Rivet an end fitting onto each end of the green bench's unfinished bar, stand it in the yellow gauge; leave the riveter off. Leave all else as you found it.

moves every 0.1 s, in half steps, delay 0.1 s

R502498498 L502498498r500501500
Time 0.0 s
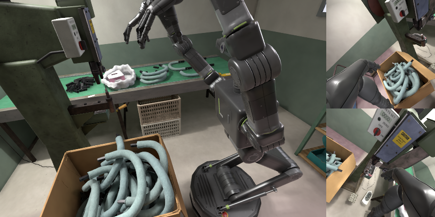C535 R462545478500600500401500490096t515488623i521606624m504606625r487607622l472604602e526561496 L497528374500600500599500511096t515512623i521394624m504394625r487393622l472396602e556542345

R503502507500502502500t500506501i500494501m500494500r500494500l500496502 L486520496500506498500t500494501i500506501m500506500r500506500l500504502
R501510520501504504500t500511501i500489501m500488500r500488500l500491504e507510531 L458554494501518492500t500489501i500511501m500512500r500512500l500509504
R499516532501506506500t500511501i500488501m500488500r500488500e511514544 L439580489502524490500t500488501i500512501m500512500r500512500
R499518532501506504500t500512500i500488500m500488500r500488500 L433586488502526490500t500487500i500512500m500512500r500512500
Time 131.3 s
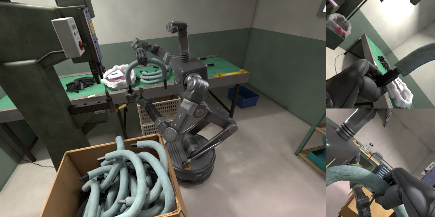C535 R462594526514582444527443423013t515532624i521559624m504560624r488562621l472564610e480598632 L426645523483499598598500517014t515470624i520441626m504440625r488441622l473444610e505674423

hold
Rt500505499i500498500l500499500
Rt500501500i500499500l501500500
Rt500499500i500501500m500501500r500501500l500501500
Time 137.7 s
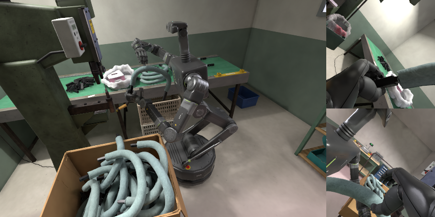C535 R462594526514582445527443423064t515507624i521587625m504586625r488587621l473586610e480598631 L426646523483499598598501517014t510471624i523445625m505439625r488433621l472444610e505674423

hold
hold
hold
Lt517455476
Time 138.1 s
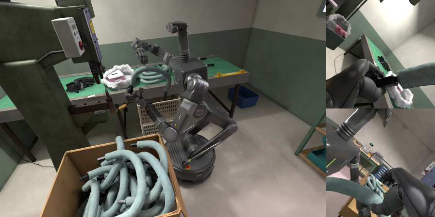C535 R462594526514582445527443423064t515507624i521587625m504586625r488587621l473586610e480598631 L426646523483499598598501517014t511471624i525445625m505439625r488433621l472444610e505674423

hold
Lt518455475i495517491m500515493
hold
Lt517454475i493518491
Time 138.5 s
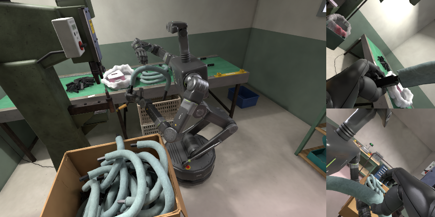C535 R462594526514582445527443423064t515507624i521587625m504586625r488587621l473586610e480598631 L426646523483499598598501517014t513471624i529446624m505439625r488434621l472444610e505674423

hold
R502492500 L500498498
R500474512 L496502497
R499460522 L492506497
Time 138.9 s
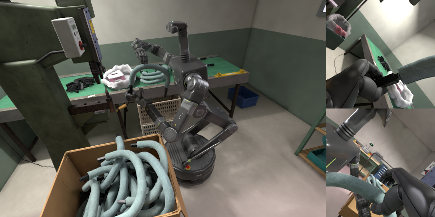C535 R462593527514582445527443422064t515507624i521587625m504586625r488587621l473586610e480598631 L425646522483499598598501517015t517471624i520442625m504440625r488437620l472444610e505674423

R496460524 L492506497
R489470519502504500500 L494504497t511456475i500523489
R470480514506514499500 L496502497
R442486507510526500500 L499500496t509457477i500525489
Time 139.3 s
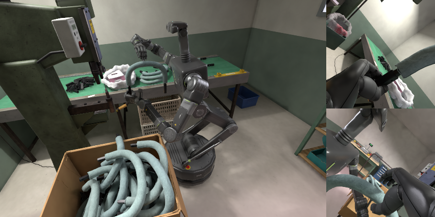C535 R458586531512583445524444421064t515507624i521587625m504586625r488587621l473586610e480597632 L424648522483499598598501517014t520469624i521441626m504440625r488439620l472444610e504674423

R407490502512530498500 L501496494498498502500
R377492495512532498500e462472472 L503494490495494503500e503500496
R356494492512532498500e451466462 L506490487493492505500e505502497
R352494489512534500500e448464454 L507490483493492503500t507458477i500526488e507502495
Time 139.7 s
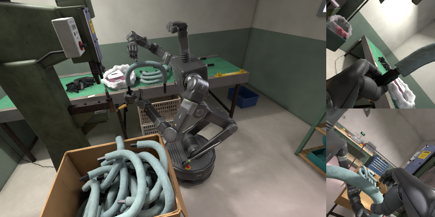C535 R438585532504587450507450414064t515507624i521587625m504586625r488587621l473586610e473592626 L424647521480501598598504520014t519469624i519440626m504440625r488439620l472444610e505674422

R360496487514534500500e449466450 L507488481493494503500e509502495
R373500484512534502500t500504500i500496500m500496500r500496500l499501499e455468453 L507486481493492505500e509502495
R387508483506534503500t500510500i500490500m500490500r500490500l499496499e465480462 L509482479491490509500e510504500
R398522482500534502500t500512500i500488500m500488500r500488500l499494499e474492472 L507480479486486510500e510506502
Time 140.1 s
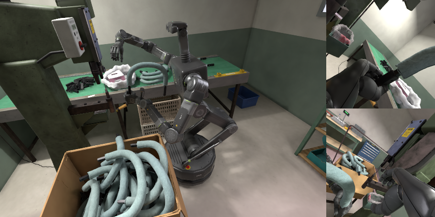C535 R406586529493590458483457411056t515511624i521582625m504582625r488583621l473584611e464586617 L425645517473506596596511526015t518470624i523441626m504439625r488437620l472444610e507675421

R402540479497536504500t500511500i500488500m500488500r500488500 L508474477484484512500e508504501
R403558475497536504500t500508500i500495500m500495500r500495500l500492499 L508468475486484512500e504502499
R407574472497536504500t500502500i500496500m500496500r500496500l500496500 L509466471486484512500
R413586470497534504500t500502500l500495500 L509464469486484512500
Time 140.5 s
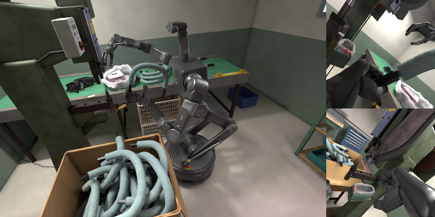C535 R388595526483590459465456417035t515522624i521572625m504572625r488573621l472576609e459587612 L425641512463513592591523534015t518470624i523442626m504439625r488437620l472444610e509676421

R425594472497534504500i500498500 L509460467486484512500
R439598472497536504500t500499500l500499500e483508481 L511456467486484510500t507457477i497523489m500515492r500506498e496498497
R459600476497536504500t500502500i500499500m500499500l500499500e490492484 L511454467486484510500e488488486
R479598479498532502500t500506499i500497500m500498500r500493500l500493500e493478481 L509454465486486512500
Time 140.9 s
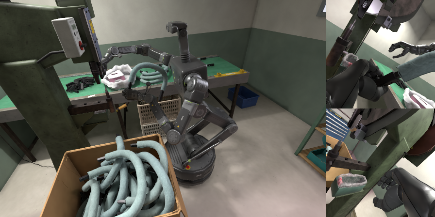C535 R372615521473589464446455429033t515522624i521570625m504570625r488571621l472573609e455589608 L426633505451519585584535541015t516471624i521442625m504439625r488437620l472444610e508675419

R497600483500524500500t500503500m500497500r500497500l500497500e493478481 L510454463486486512500
R506602487502516498500t500504500i500495500m500495500r500495500l500495500e490496484 L507458465486484512500
R510602489503510496500t500503500i500495500m500495500r500495500l500494500e483530489 L507460467488486510500e492494497
R509602491503510494500t500504500i500495500m500495500e480564497 L507466471489486508500t511455476i499521490r500506498e491490491
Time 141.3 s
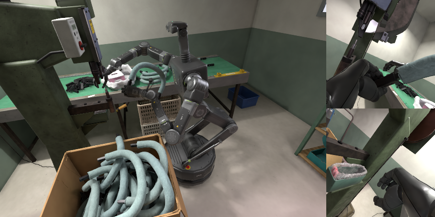C535 R371635518468589469435455438024t515527624i521566625m504566625r488566621l472568609e453589605 L427625498440522577575548545015t515471624i520443625m503439625r488436620l472444610e506672416

R509608491505512497500t500504500i500495500m500495500r500495500l501494500 L509464471488486510500e490484486
R514620490505512497500t500504500i500495500m500495500r500495500l501494500 L509464469488486512500
R516632490505512497500t500504500i500495500m500495500r500495500l500494500 L507466467488484512500
R518634491505512497500t500504500i500495500m500495500r500495500l500494500 L505464464486482512500
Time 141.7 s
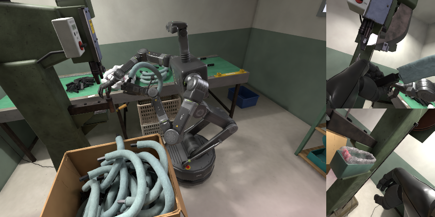C535 R373660517469591474429460442013t515532624i521559625m504559626r488559622l473559610e450608604 L428618492431523568566559547015t515471624i523443625m503439625r488436620l472444610e505669413

R519638493505512497500t500504500i500495500m500495500r500495500l500495500 L504466462484482514500
R520636491505512497500t500504500i500494500m500494500r500495500e504600476 L502466460484482514500
R522632491505512497500t500504500i500495500m500495500r500496500e508594473 L498466459486482514500
R524628491505512497500t500504500e511590469 L496464459486482514500
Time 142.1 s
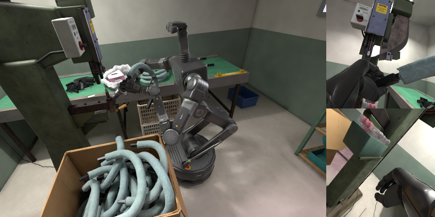C535 R377692515471593480422464448000t515537624i521552626m504552626r488552622l472553610e450629600 L427611482419523554551573546015t515471624i523444625m503439625r488436620l472444610e503666410

R523622493503510494500t500504500 L494468459486482514500
R528616492503504494500t500504500 L494468459486482514500e497480479
R533616493505500495500t500502499i500498499m500499499 L492468458486482514500
R539614494505500495500t500507498i500495498m500498499 L492470462486482514500
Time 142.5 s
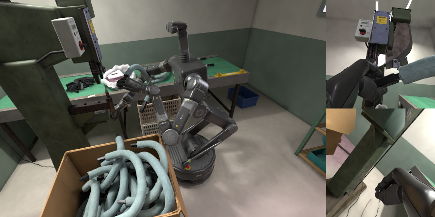C535 R382714514473595483419468450000t515540625i521552626m504551626r488551622l473553610e454645593 L425605474411520542538582542015t515471624i523443625m503439625r488436620l472444610e503662405

R545612495505500495500t501510496i500493497m500497498 L493474467486482514500
R549612495505500495500t500504499i500497499m500499500e531566466 L495476469486482514500
R555612496505500495500 L496478473484482514500
R559610497503500492500i499497499 L498480475483482516500i497522489r500505499
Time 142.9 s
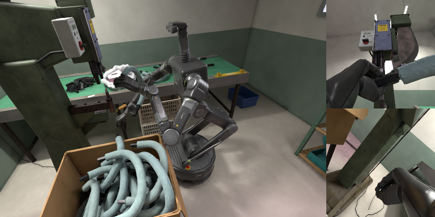C535 R391738513478597487418474449000t515541624i522551626m504549625r488551622l473553610e461659587 L423600467405514528524590536015t515471624i523443625m503440625r488436620l472444610e503660403

R563608498503500492500 L499482480488484512500
R565606498505500495500 L500486484493490509500
R569604497505500495500e556560454 L502486488495492505500i500521490m502515492
R571602497505502495500 L502486488497494506500
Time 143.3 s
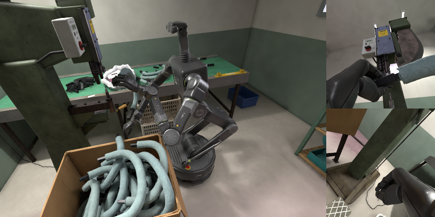C535 R404761513483598489417480448000t515541624i521551626m504549625r488551622l473553610e472673578 L422597463402508518513595528015t515471624i519443625m503440624r487437620l472444610e503660402

R551570500503502496500 L502488490497494506500
R526532502 L502490490497494506500
R504504501 L503492496497494504500
hold
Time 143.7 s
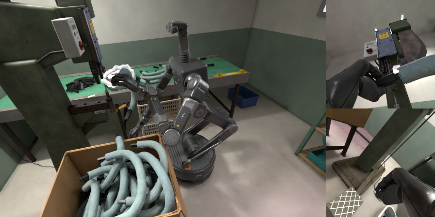C535 R413774512485598491416482449000t515541624i521551626m504549625r488551622l473553610e478678573 L422595460401505512508597525015t515471624i520443625m505440624r487436621l472444610e503659402

L502498500
Le501496494
hold
hold
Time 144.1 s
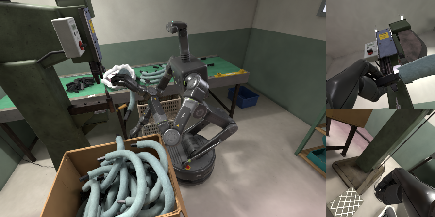C535 R413774512485598491416482449000t515541624i521551626m504549625r488551622l473553610e478678573 L422595460401504512507597525015t515471624i520443625m505440624r487436621l472444610e503659401

L502498502502500500500
hold
Le493474479
L502496500e486444457
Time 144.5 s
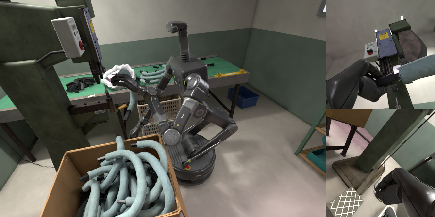C535 R413774512485598491416483449000t515541624i521551626m504549625r488551622l473553610e478678573 L422595460401504512507597525015t515471624i520443625m505440624r487436621l472444610e503657400

Le484426449
Le484424457
Le485424463
Le484426469
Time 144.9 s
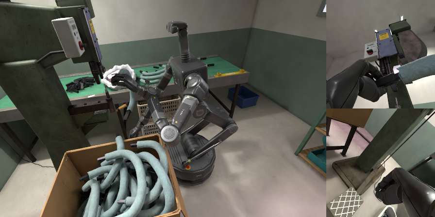C535 R412774512485598491416482449000t515541624i521551626m504549625r488551622l473553610e478678573 L422595460401504512507597525015t515471624i520443625m505440624r487437621l472444610e500642391

Le484424473
L502496500e485422477
Le486424484
Le488426488
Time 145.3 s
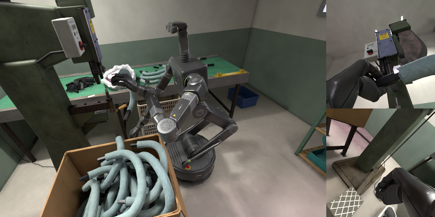C535 R413774512485598491416483449000t515541624i521551626m504549625r488551622l473553610e478678573 L422595460401504512507597525015t515471624i520443625m505440624r487437621l472444610e497626386

Le487426494
Le488426496
Le488424502
Le487422508
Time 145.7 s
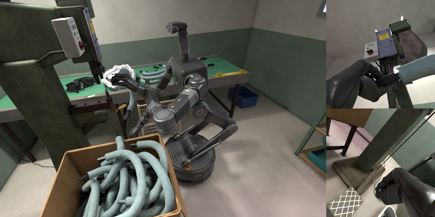C535 R413774512485598491416482449000t515541624i521551626m504549625r488551622l473553610e478678573 L422595460401504512507597525015t515471624i520443625m505440624r487437621l472444610e495610385

Le488422510
Le490440513
L502496500
hold
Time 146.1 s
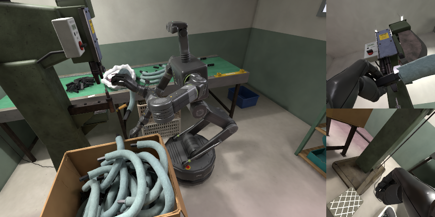C535 R413774512485598491416482449000t515541624i521551626m504549625r488551622l473553610e478678573 L422595460401504512507597525015t515471624i520443625m505440624r487437621l472444610e493599387

hold
hold
hold
hold
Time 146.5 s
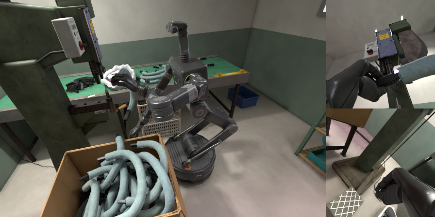C535 R413774512485598491416483449000t515541624i521551626m504549625r488551622l473553610e478678573 L422595460401504512507597525015t515471624i520443625m505440624r487437621l472444610e493599387

R502504502e502508500 L504496501e498500500
R502512502e506520501 L504494501e498504498
R504518501500500498500e508528503 L502494500502500500500e496510497
R502518498e507532505 Le496512497
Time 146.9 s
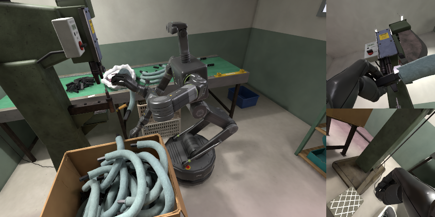C535 R413776512486599491416483449000t515541624i521551626m504549625r488551622l473553610e479681573 L422595460401504512507597525015t515471624i520443625m505440624r487437621l472444610e493600387

R500524500e507536507 Le495514495
R502530502e507542507 L504494503e495518495
R502532500e505546509 Le493522495
R502534502e504550511 Le493524493
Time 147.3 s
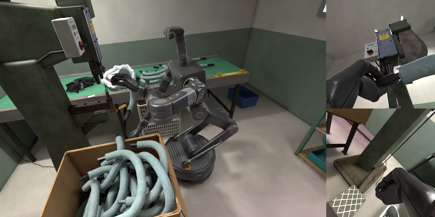C535 R413783512486599491416484449000t515541624i521551626m504549625r488551622l473553610e481690575 L422594460401504512507597525015t515471624i520443625m505440624r487436621l472444610e492603386

R502538500e504554511 Le491526493
R502542500e505558509 L504494501e491526495
R500542500e505560509 Le491528495
R502544500500500500500e505560509 Lt511454475m500514493r501506499e489530494
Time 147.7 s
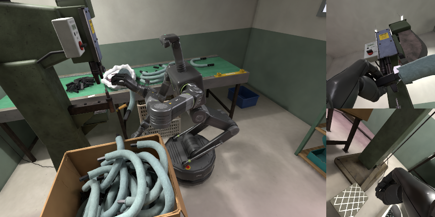C535 R414791512486599491416484449000t515541624i521551626m504549625r488551622l473553610e482701577 L422594460401504512507597525015t515471624i520443625m505440624r487437621l472444610e490608384

R502544500e505560507 Le488530496
R502546500e507560505 Le488530496
R500544502e507560505 Le486530496
R500544500e507562505 Le486530498
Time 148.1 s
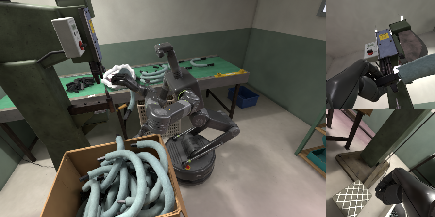C535 R414801513486599491416484449000t515541624i521551626m504549625r488551622l473553610e483714578 L422594460401504512507597525015t515471624i520443625m505440624r488437621l472444610e488615383

R500542500e507562507 Le486532498
R500538500e505560509 Le486532498
R500534500e504558511 L504498501e486532500
R500532500e504558511 Le486530500
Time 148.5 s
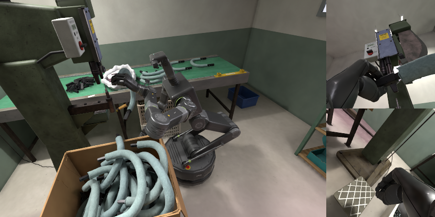C535 R414809513486599491416484449000t515541624i521551626m504549625r488551622l473553610e485726580 L422594460401504512507597524015t515471624i520443625m505440624r488437621l472444610e486621383

R500530500e506558513 L502498502e486532500
R498524500e507550507 Lr500507498e488528502
R498520500e506540503 L502498500e488524500
R496514499500500502500e506530499 L504496501e492518501
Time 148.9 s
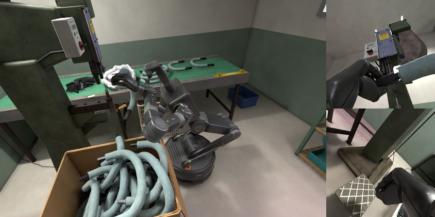C535 R413816513486599491416484449000t515541624i521551626m504549625r488551622l473553610e486736582 L422595460401504512507597524015t515471624i520443625m505440624r488437621l472444610e483626383

R500512500e507524495 L502500500e492516501
R498506498e509518493 Le494512501
R498500500e507510493
Re505504495
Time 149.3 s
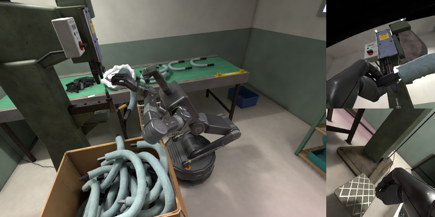C535 R413818512486599491416483449000t515541624i521551626m504549625r488551622l473553610e488740582 L422595460401504512507597524015t516471624i520443625m505440624r488437621l472444610e483628383

R502498500
hold
hold
hold
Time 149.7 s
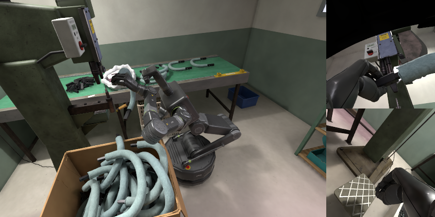C535 R413818512486599491416483449000t515541624i521551626m504549625r488551622l473553610e488740581 L422595460401504512507597524015t516471624i520443625m505440624r488437621l472444610e483628383

hold
hold
hold
hold
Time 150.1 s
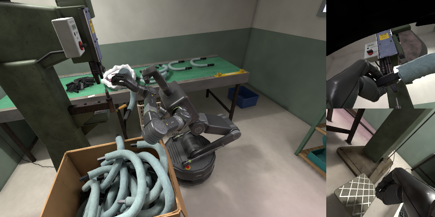C535 R413818512486599491416483449000t515541624i521551626m504549625r488551622l473553610e488740581 L422595460401504512507597524015t516471624i520443625m505440624r488437621l472444610e483628383

hold
hold
hold
hold
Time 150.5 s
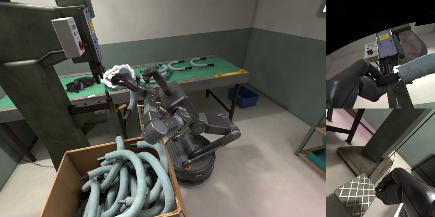C535 R413818512486599491416483449000t515541624i521551626m504549625r488551622l473553610e488740581 L422595460401504512507597524015t516471624i520443625m505440624r488437621l472444610e483628383

hold
hold
hold
hold
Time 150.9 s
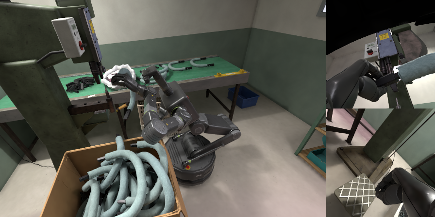C535 R413818512486599491416483449000t515541624i521551626m504549625r488551622l473553610e488740581 L422595460401504512507597524015t516471624i520443625m505440624r488437621l472444610e483628383

hold
hold
hold
hold
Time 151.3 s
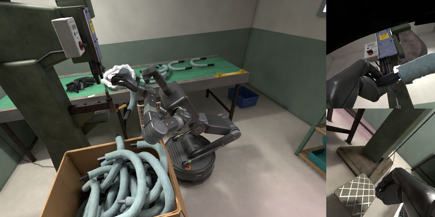C535 R413818512486599491416483449000t515541624i521551626m504549625r488551622l473553610e488740581 L422595460401504512507597525015t516471624i520443625m505440624r488437621l472444610e483628383

hold
hold
hold
hold
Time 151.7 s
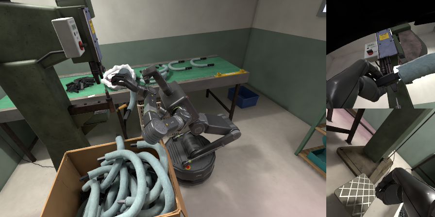C535 R413818512486599491416483449000t515541624i521551626m504549625r488551622l473553610e488740581 L422595460401504512507597525015t516471624i520443625m505440624r488437621l472444610e483628383

R500500500 L500498500
R500508500500498502500 L484502498500500500500
R502518498500496502500 L469506493498500500500
R502524498500496500500 L461508492496500499500
